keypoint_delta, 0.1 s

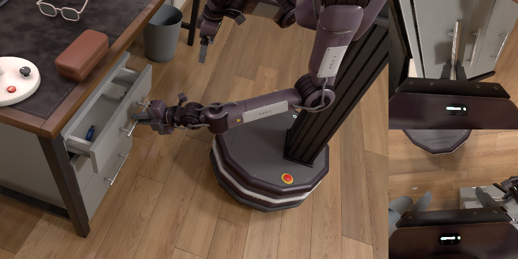R 128 627 898, 0 100 0, -29 0 -96, 110. L -87 778 686, -84 47 26, 45 88 -14, 12. Camera 802, 10 76 64, 99 -13 0

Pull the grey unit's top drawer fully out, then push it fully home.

R500500500499500500500500500 L467501510495490501506511498
